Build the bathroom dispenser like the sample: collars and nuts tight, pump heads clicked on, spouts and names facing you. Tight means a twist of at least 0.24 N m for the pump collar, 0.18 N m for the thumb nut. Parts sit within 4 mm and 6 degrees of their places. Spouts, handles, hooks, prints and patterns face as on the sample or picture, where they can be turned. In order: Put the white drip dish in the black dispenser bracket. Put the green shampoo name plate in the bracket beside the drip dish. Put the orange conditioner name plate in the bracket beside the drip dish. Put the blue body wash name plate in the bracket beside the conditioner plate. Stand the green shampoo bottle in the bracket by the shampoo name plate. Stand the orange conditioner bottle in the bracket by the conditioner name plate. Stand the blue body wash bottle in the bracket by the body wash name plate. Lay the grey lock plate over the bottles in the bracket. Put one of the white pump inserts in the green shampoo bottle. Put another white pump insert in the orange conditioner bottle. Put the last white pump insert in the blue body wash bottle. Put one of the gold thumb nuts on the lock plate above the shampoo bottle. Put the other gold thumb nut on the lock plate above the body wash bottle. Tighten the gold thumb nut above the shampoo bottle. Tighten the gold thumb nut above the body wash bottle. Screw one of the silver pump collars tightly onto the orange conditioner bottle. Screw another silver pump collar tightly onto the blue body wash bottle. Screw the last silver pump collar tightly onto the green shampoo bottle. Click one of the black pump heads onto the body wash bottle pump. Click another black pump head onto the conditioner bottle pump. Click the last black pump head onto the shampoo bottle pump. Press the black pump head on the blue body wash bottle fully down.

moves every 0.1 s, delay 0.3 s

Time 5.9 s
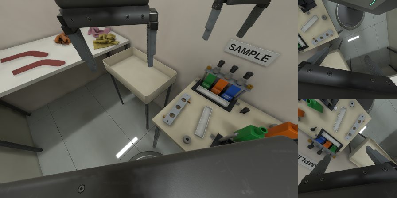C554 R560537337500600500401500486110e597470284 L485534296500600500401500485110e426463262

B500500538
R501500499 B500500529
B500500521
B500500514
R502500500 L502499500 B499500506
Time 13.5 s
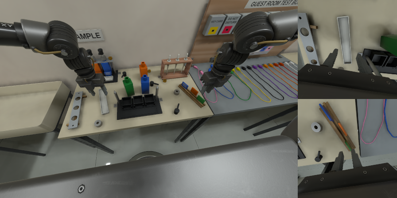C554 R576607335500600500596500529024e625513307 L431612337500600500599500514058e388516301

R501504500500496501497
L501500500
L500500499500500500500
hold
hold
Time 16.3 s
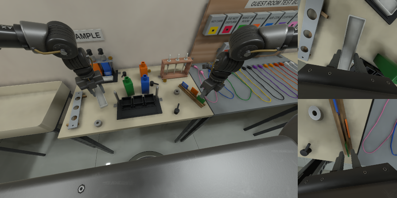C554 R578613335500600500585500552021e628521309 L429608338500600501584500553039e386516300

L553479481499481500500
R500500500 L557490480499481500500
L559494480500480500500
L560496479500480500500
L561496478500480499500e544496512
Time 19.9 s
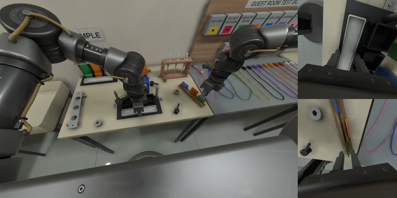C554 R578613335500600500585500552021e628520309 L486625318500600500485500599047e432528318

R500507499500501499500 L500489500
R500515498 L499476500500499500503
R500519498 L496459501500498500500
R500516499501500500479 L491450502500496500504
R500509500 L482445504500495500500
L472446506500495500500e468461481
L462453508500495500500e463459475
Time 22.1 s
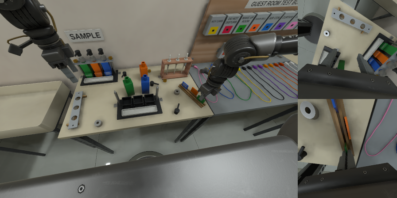C554 R578620335501600501586499552003e627524311 L418573333501600500460500591064e385492282

hold
hold
hold
L500500500
R500494500500501500500
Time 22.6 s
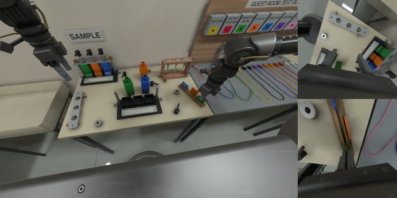C554 R578620335500600501586499552003e627524311 L413572334500600500459500591064e383492280

R500483500500503500500
R495468499500508500500
R487455499500516500500
R474450497499523500500e482466500
R461452496499526500500e472462506
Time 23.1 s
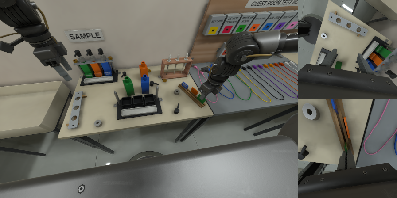C554 R578616335500600501587499550003e627523310 L413572334500600500459500591064e383492280

R451462495499526500500e462465512
R445471495500526500500e457470516
R441478495500527500500e452475518
R439483494500527500500e449479519
R439488494499527501500e447484518
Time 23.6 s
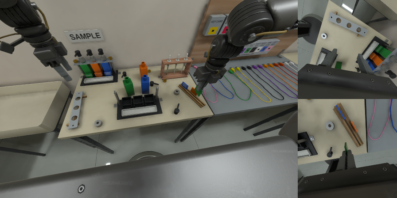C554 R562595333500600500599499514003e618509311 L413573334500600500459500591064e383492280

R438491494500527501500
R437493494500527501500
R437495494500527500500
R437496494500527500500
R437498494500527501500e440498506
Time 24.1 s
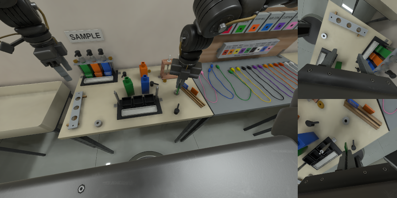C554 R533589331501600500595500470003e593499320 L413573334500600500459500591064e383492280

R437499493500527501500
R437502493500527501500
R438506494500526500500
R438511495500526500500
R441518495500526501500
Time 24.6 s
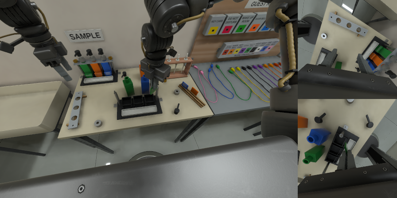C554 R503587328501600500574499432003e565497324 L413572334500600500459500591064e383492280

R445527495501527501500e445524498
R455536496501526501500
R468542497501524500500
R482540498500519500500
R493533500500513500500
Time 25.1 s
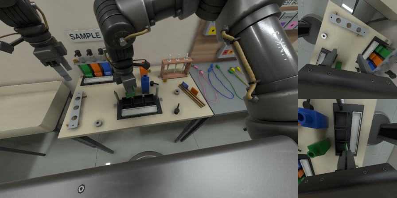C554 R475595325501600500538499408003e537505324 L413572334500600500459500591064e383492280

R499521501500507501500
R501510500
hold
hold
hold
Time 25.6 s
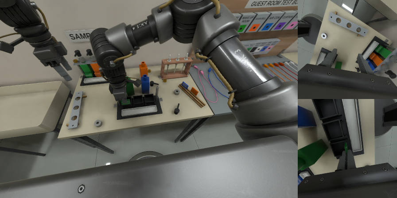C554 R468611324500600500515500401003e525518326 L413572334500600500459500591064e383492280

R500500500
R501502499
R501504499
R501506498
R500506499
R500507499
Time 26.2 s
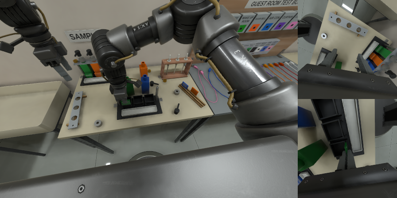C554 R468611324500600500515500401003e526519327 L413572334500600500459500591064e383492280

R500506500
R500506500
R500506500
R500507500
R501507500
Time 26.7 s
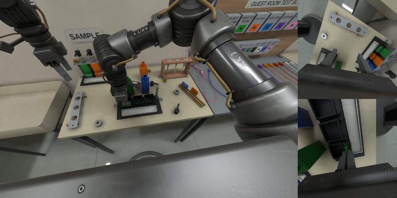C554 R468614324500600500515500401003e526521327 L413572334500600500459500591064e383492280

R501507500
R500506500
R500506500
R500505500
R500504500
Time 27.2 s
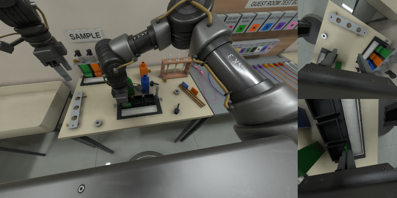C554 R469618324500600500515500401003e525523328 L413572334500600500459500591064e383492280

hold
hold
R500500500500500500510
hold
hold
hold
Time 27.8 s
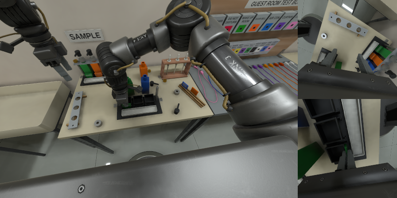C554 R468619324500600500515500401003e525525328 L413572334500600500459500591064e383492280

hold
hold
hold
hold
R501488500
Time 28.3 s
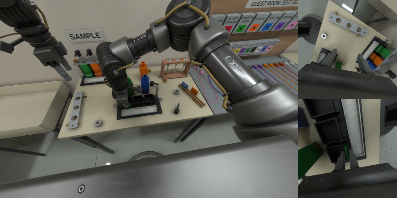C554 R468619324500600500515500401013e524525328 L413572334500600500459500591064e383492280

R501475500500502500500e504480495
R504458501500507500500e509469493
R509450501500512500500
R518445504500515500500
R528448508500516500503e533464495
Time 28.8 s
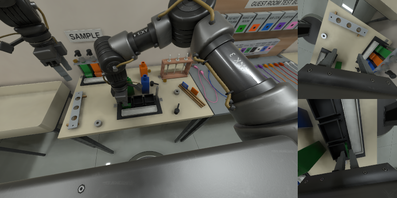C554 R469614324500600500513500401013e525522327 L413572334500600500459500591064e383492280

R540458511500516500500e543467498
R549469513500516500500e549472499
R556481514500516500500e555482502
R559491515499516499500e556491504
R559499515499516499500e556500505
